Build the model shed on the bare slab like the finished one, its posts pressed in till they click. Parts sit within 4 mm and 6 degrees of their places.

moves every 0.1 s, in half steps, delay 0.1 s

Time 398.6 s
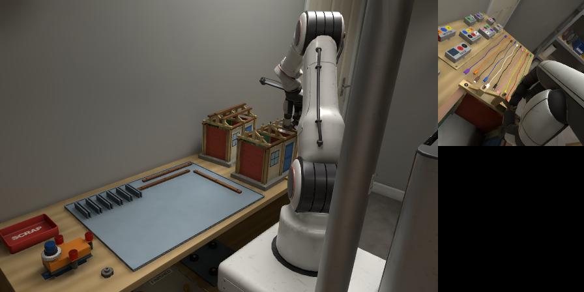C521 R581607584500600500564500577000t527553654i527578656m509564589r486561579l469560572e559506457

hold
Rt500509496i501491495
Rt500502499i500498499
Rt500499500i500501500
R500500498t500498500i500501500
Rt500498500i500502500
Rt500498500i500502500
Rt500493500i500508500m500499504r500499502l500499502
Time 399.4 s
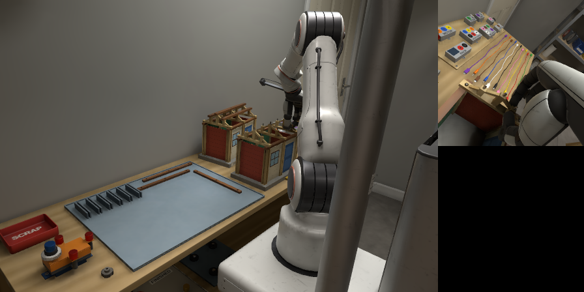C521 R581608584500600500564500577002t527549655i527582657m509564589r486561580l469560572e559506457

Rt499493500i499508500m500498509r501496505l501497507
Rt498496500i498506500m500497511r500498508l501498505
Rm500500509r500499505l501498507
Rm500500506r500500503l501499506
Rr500500503l501498504
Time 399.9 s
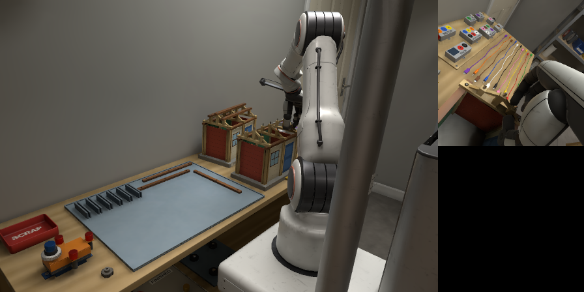C521 R581608584500600500564500577010t525544655i525590657m509562602r486558588l469556582e559506457

Rm500500503r500500503l500500502
R500494498r500500503l500500502
R500488498r500500503
R499478496r500500503l501500501
R497466496
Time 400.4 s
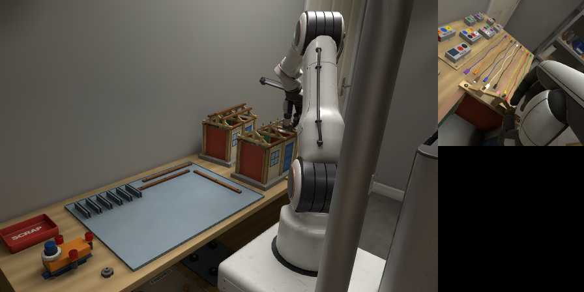C521 R581605583500600500564500577010t525544655i525590657m509561605r486557593l470556585e559506457

R495446495
R487428492
R469410485
R447408474
R419422460
